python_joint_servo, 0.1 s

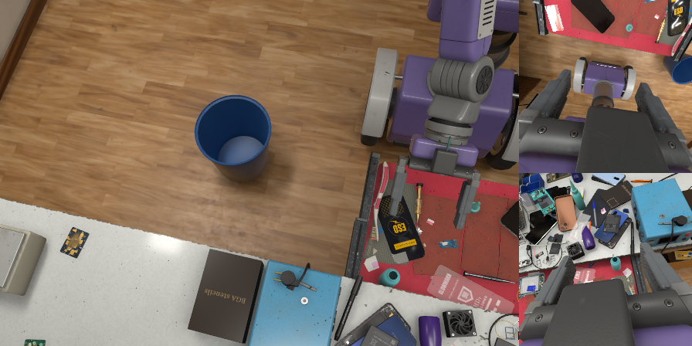R joints -13 38 -13 103 31 -18 -38, 653 -160 985, 82 0 -57, 0 -100 -1, 94. L joints -28 32 -11 86 -14 69 24, 480 66 1048, 0 0 -100, 0 -100 0, 94. Torso joints 199. Camera 903 -308 1762, -31 -17 -93, -24 97 -9
right.servo_j([-0.226, 0.662, -0.227, 1.800, 0.537, -0.312, -0.656])
right.gripper.move(0.094)
left.servo_j([-0.484, 0.565, -0.185, 1.504, -0.250, 1.205, 0.425])
left.gripper.move(0.094)
torso.move(0.199)

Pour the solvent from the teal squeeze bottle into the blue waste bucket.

right.servo_j([-0.224, 0.661, -0.225, 1.800, 0.535, -0.311, -0.656])
